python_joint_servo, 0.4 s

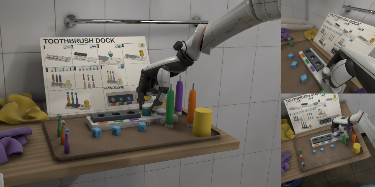R joints 16 10 103 31 55 -62, 653 -5 858, -4 33 -94, 98 20 3, 13, tips 22 42 176, 22 89 178, 9 64 89, -14 60 80, -31 59 73. Torso joints 287. Camera -197 671 1190, 77 -58 -26, -60 -80 3
arm.servo_j([0.279, 0.182, 1.789, 0.542, 0.958, -1.085])
arm.gripper.move(0.013)
arm.move_thumb(0.022, 0.042, 0.176)
arm.move_index(0.022, 0.089, 0.178)
arm.move_middle(0.009, 0.064, 0.089)
arm.move_ring(-0.014, 0.060, 0.080)
arm.move_little(-0.031, 0.059, 0.073)
torso.move(0.287)

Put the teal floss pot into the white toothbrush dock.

arm.servo_j([0.282, 0.187, 1.789, 0.553, 0.960, -1.094])
arm.gripper.move(0.000)
arm.move_thumb(0.023, 0.058, 0.172)
arm.move_index(0.024, 0.073, 0.173)
arm.move_middle(0.009, 0.064, 0.090)
arm.move_ring(-0.015, 0.060, 0.079)
arm.move_little(-0.030, 0.059, 0.073)
